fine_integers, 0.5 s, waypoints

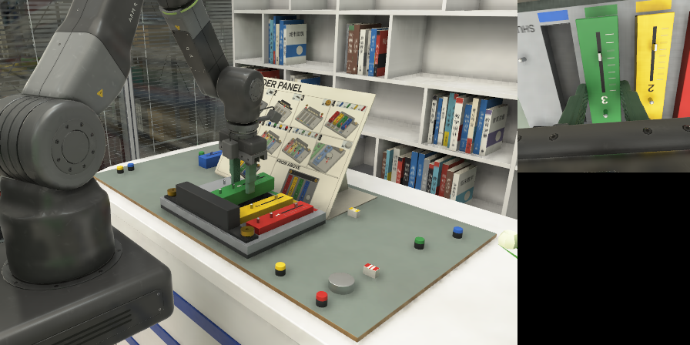R 496 108 85, 6 9 -99, 0 -100 -9, 40. Base. Camera -122 -640 465, 63 70 -34, 74 -67 -1
49636,10832,8465,-30527,50,-848,3952,0,0,0

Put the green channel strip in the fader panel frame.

49647,10634,8488,-30529,84,-844,46,-3,1,1
